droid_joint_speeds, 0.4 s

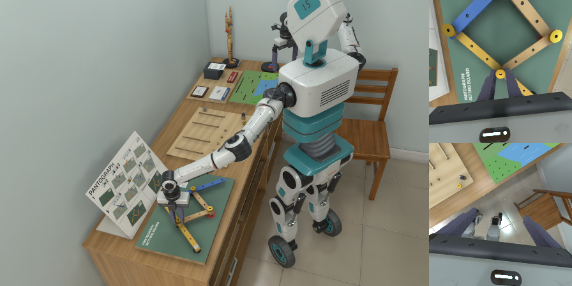R joints 108 37 -88 105 -72 98 -111, 417 -143 331, 0 0 -100, 0 -100 0, 128. L joints 95 119 -119 59 -78 67 -100, 32 776 65, 1 1 -100, -62 -78 -1, 24. Torso joints 393. Base. Camera -918 1071 1344, 66 -36 -66, -53 -84 -8

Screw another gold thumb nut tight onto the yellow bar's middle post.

[0.00, 0.00, 0.00, 0.00, 0.00, 0.00, 0.00, 0.00, 0.03, 0.00, -0.01, 0.00, -0.03, 0.01, -0.08, 0.73, 0.002, 0.000, 0.000, 0.000]
